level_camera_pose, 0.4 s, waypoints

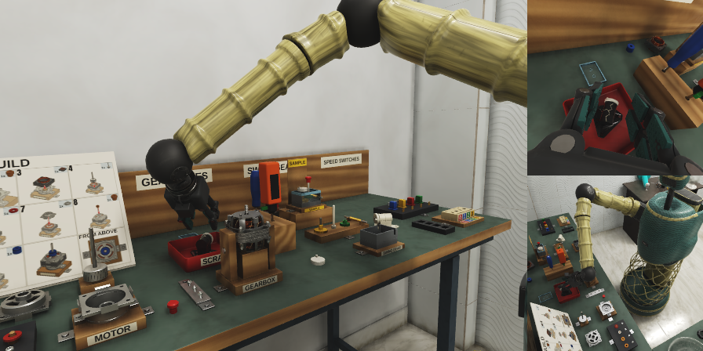R -159 216 799, 9 68 73, 99 -1 -12, 50. Base. Camera 315, 0 14 99, 100 3 0
R460554450509568573599499488050 B500500500

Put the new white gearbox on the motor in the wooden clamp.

R465519452505569572600499494050
